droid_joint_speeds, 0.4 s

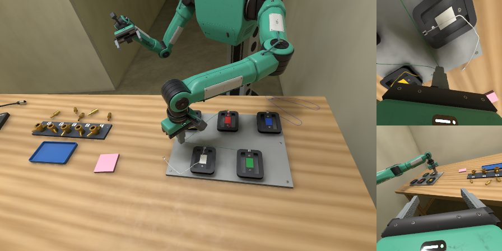R joints 25 28 8 114 -85 77 -26, 574 -230 185, 40 90 -16, 90 -42 -15, 110. L joints 85 35 -79 55 -95 90 -77, 777 353 49, 5 -8 -100, 99 -9 6, 0. Torso joints 497. Camera 1005 723 586, -40 -55 -74, -71 70 -13

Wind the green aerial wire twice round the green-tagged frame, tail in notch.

[0.00, 0.00, 0.00, 0.00, 0.00, 0.00, 0.00, 0.00, 0.14, -0.37, -0.01, -1.03, -0.10, -0.16, -0.11, 1.00, 0.000]
